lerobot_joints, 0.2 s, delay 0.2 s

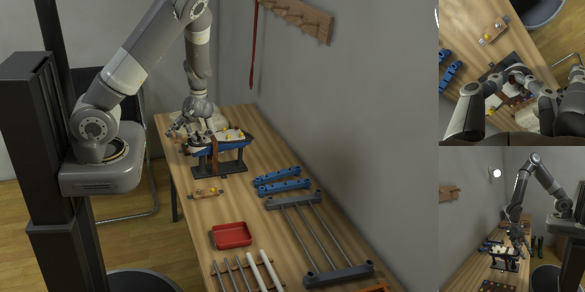R joints -3 35 52 126 -58 47 -76, 340 310 190, 0 -1 -100, -87 48 0, 10, tips 0 -18 175, 30 116 164, 0 15 177, -30 112 167. Torso joints 825. Base. Camera 306 -910 937, 8 84 -54, 100 -8 2
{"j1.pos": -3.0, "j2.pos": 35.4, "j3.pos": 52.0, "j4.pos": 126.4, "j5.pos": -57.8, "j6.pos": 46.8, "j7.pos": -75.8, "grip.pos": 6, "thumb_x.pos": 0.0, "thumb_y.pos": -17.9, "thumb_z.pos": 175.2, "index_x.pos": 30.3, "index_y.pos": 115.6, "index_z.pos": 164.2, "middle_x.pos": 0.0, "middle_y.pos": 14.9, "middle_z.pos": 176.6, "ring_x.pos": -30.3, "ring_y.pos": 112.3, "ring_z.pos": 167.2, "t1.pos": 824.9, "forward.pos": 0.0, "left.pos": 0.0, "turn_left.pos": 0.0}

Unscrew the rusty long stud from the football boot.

{"j1.pos": 2.3, "j2.pos": 41.4, "j3.pos": 59.9, "j4.pos": 125.9, "j5.pos": -68.1, "j6.pos": 52.5, "j7.pos": -118.8, "grip.pos": 0, "thumb_x.pos": 0.0, "thumb_y.pos": 9.9, "thumb_z.pos": 162.2, "index_x.pos": 30.3, "index_y.pos": 103.0, "index_z.pos": 172.6, "middle_x.pos": 0.0, "middle_y.pos": -22.0, "middle_z.pos": 155.5, "ring_x.pos": -30.3, "ring_y.pos": 107.5, "ring_z.pos": 170.6, "t1.pos": 825.5, "forward.pos": 0.0, "left.pos": 0.0, "turn_left.pos": -0.1}
